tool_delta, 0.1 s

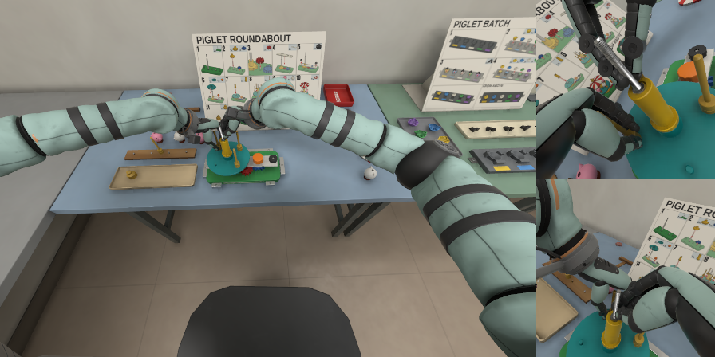R -118 366 375, -55 82 -18, -31 -1 95, 0, tips 11 39 102, 20 45 105, 5 41 103. L -154 439 407, 12 99 -8, -52 -1 -86, 5, tips 13 -28 104, 20 -44 105, 6 -49 105. Base. Head 1 46. Camera 517, 0 84 54, 100 0 0

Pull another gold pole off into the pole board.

R498500506500500500500t507527482i495482491m499486491 L500499488501500500495t505465481i496518491m498519489 B500500500
